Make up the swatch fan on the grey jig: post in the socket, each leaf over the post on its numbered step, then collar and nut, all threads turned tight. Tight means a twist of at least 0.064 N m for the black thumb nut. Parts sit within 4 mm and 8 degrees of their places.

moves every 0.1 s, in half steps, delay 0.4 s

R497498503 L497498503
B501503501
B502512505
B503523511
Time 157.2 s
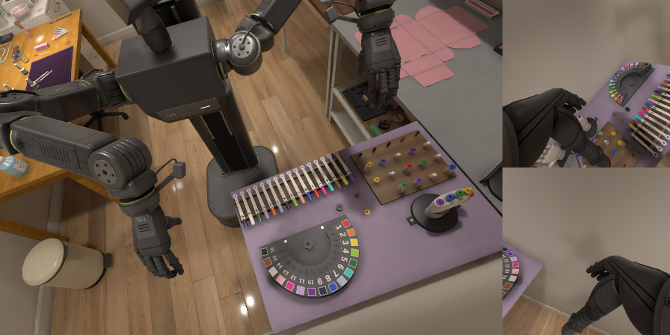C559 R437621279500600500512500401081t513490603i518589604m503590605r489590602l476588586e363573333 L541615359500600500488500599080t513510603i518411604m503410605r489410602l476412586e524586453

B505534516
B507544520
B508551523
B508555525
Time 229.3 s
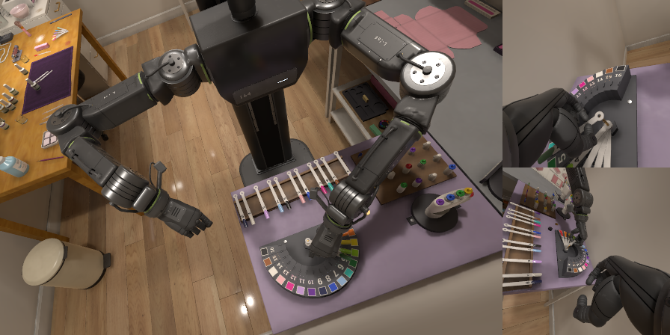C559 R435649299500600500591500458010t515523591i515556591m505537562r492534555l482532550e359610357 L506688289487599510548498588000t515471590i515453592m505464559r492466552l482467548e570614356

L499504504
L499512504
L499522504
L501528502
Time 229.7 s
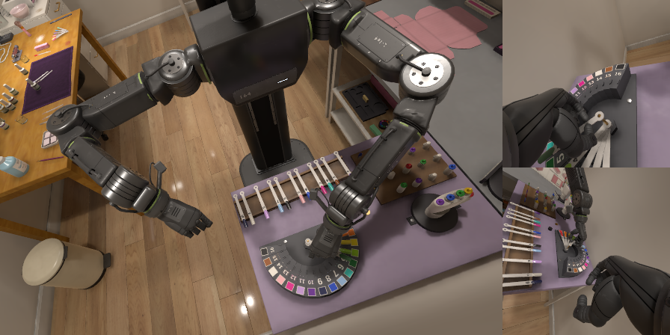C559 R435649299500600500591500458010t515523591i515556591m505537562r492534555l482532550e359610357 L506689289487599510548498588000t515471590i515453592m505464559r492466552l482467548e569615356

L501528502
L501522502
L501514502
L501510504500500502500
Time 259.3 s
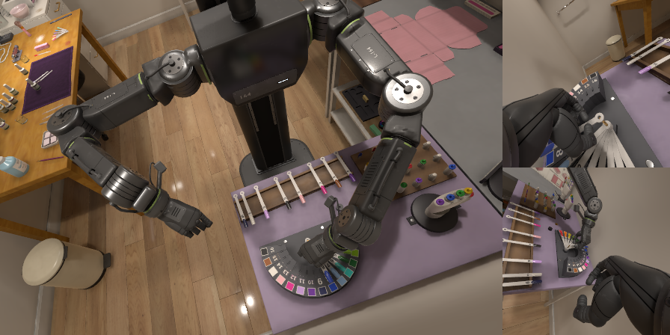C559 R435649299500600500591500458010t515523591i515556591m505537562r492534555l482532550e359610357 L503688287496599514588497547000t514471591i515453592m506464560r492466553l482467548e560622353

hold
L501508502
L501516502500500502500
L501524502
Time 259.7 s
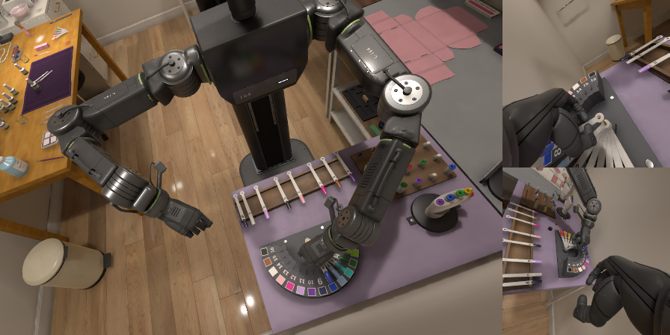C559 R435649299500600500591500458010t515523591i515556591m505537562r492534555l482532550e359610357 L503688287496599515588497547000t514471591i515453592m506464560r492466553l482467548e560623352

L501524502
L501520502
L501512502
L500508502501500502500
L500506502
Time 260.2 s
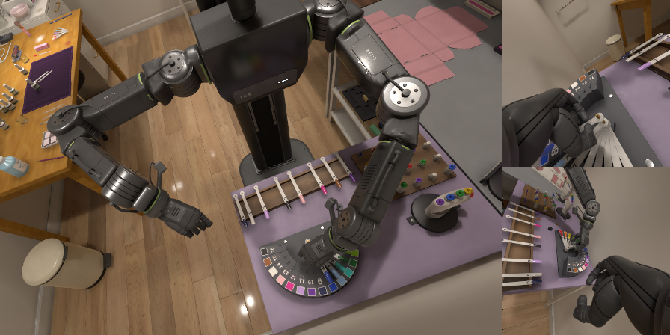C559 R435649299500600500591500458010t515523591i515556591m505537562r492534555l482532550e359610357 L503692287495599515588497547000t514471591i515453592m506464560r492466553l482467548e559626353

hold
L501500504
hold
hold
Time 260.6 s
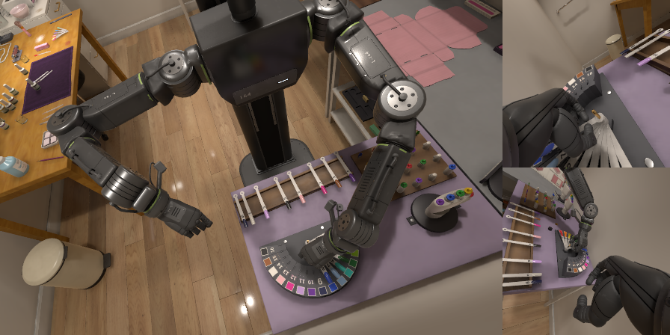C559 R435649299500600500591500458010t515523591i515556591m505537562r492534555l482532550e359610357 L503694287495599515588497547000t514471591i515453592m506464560r492466553l482467548e558627353

L501498502
Lt501498499m500500499r500500499
Lt500499500i500501500
R501500504 L501496502t500501500i500499500m500500501r500500501
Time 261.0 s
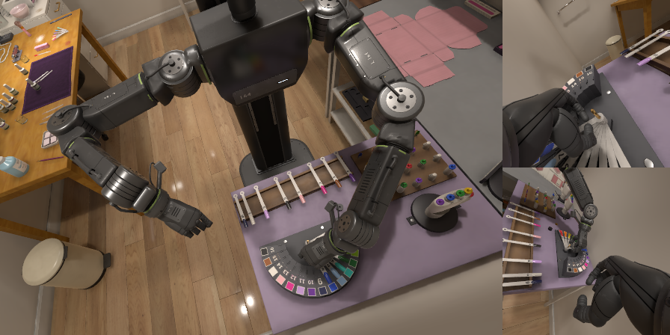C559 R435649299500600500591500458010t515523591i515556591m505537562r492534555l482532550e359610357 L503695288494599515588498547000t514471591i515453592m506464560r492466553l482467548e558628353

L501488502t500502500i500498500m500500501r500500501
R502502507 L501472502t500503500i500497500e505478497
R504506509500496500500 L505446505t500503500i499495500m500500501r500500501l500500501
R507514514502490499500t500501499 L515426514500498500500m500500502r500500502
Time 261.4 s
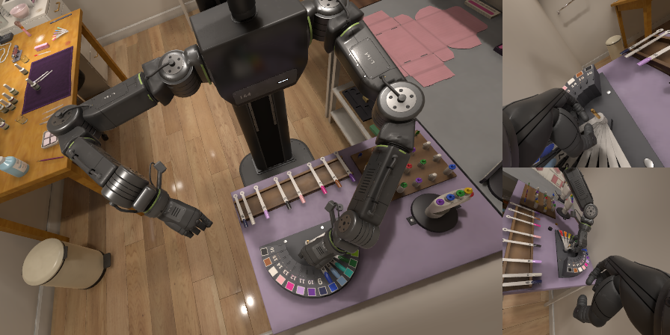C559 R435649299500600500591500458010t515523591i515556591m505537562r492534555l482532550e359610357 L503695287494599515588498547000t515471591i515453592m506464559r492466552l482467548e558628353

R511530528504480499500t500501500i500499501 L546422539499492498500l500500501
R518548544506470500500 L578430566495486497500l500500502e606432554
R523570562510456501500t500504499i500497499m500500499 L604438587495482497500e626428582
R530586576512446501500t500501500i500498500m499500500 L613442597495480497500e620432597
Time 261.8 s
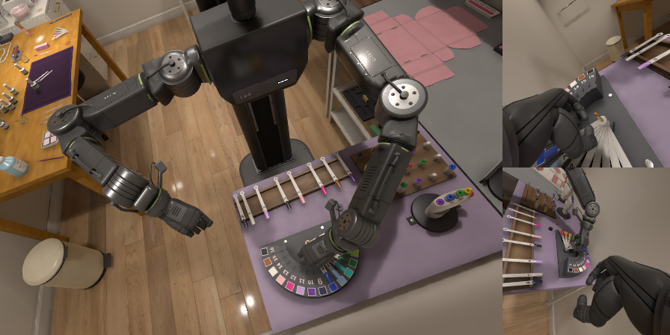C559 R435650300500600500591500459010t515523591i515556591m505537562r492534555l482532550e358610357 L503689288494599515588498547005t514474591i515449592m506464560r492466554l482467548e561622353

R533602587515438500500t500503498i500496498m500500499 L615444600495478497500m500500501e610442611
R534608591515436500500t500500501i500499500m500500501 L615444598495478497500e599450622
R534610591515436500500t500501499i500497499m501500500 L615444598495478497500e586460632
R532606585515440500500t500506498i501493498m500500498r500500498l500500498 L615444598495480497500
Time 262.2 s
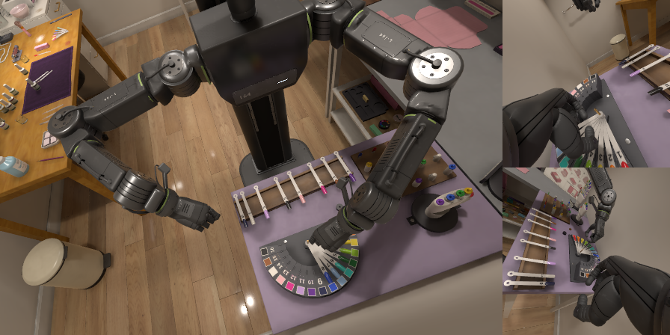C559 R438660308500600505598501478007t515526590i515554591m505537562r492534555l482532550e359613356 L516677298495599511584498555006t514475591i515447592m506464562r492466555l482467550e581610366

R525598564511454499500t500499501i500501501m500500501r500501500l500501500 L615444598497480497500
R516588541506470500500m500500501r500500501 L615446598497480495500
R507570522r500500501l500500501 L614446595495478495500
R501548511t500498500 L610446592495478495500
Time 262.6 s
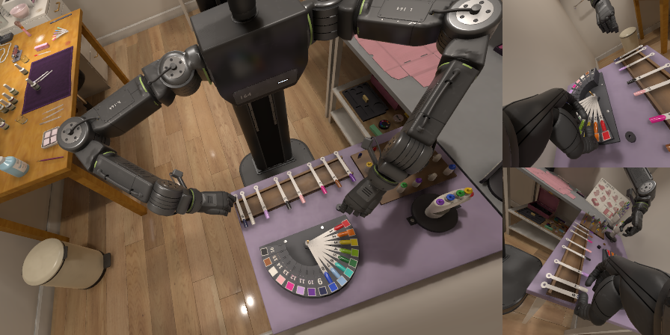C559 R443676321497599512599502512005t515527590i515552591m505537562r492534555l482532550e362617351 L534668313496600507577498564006t514475591i515447592m506464562r492466555l482467550e595603382

R499524504 L596452583497482497500
L581460570497486497500
R500502500500500500500 L559472550499490498500
R500500500 L541482533500492498500
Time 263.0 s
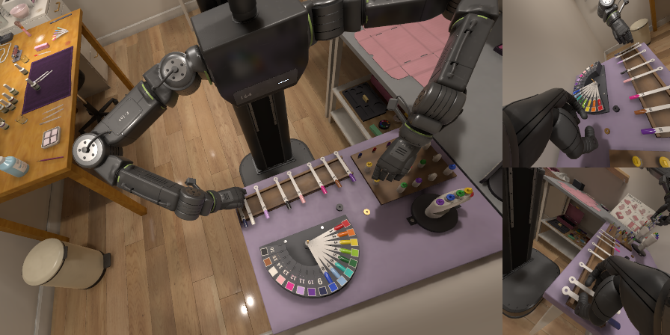C559 R447693330494598516594500534005t515526591i515553592m506537562r492534556l482533550e367626346 L554658330498600503568499574006t514475591i515447592m506464563r492466555l482467550e604602410

L522490518500496498500
hold
hold
hold
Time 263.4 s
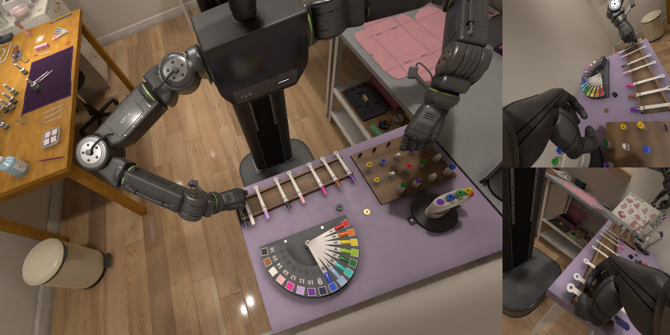C559 R447696331494599516594500534006t515526590i515553592m506537562r492534556l482533550e367627346 L569651342499600499560501580006t514475591i515447592m506464563r492466555l482467550e605607431

R500504502
R500512502
R500516502
R500516502500498500500
hold
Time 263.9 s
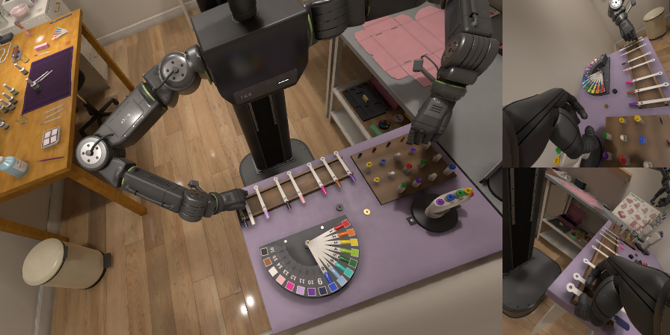C559 R447696331494598516594500534006t515526590i515553592m506537562r492534556l482533550e367627346 L572650344500600500559500581006t514475591i515447592m506464563r492466555l482467550e604608434

hold
hold
Rt500503500i500497500
Rt500505500i500495500
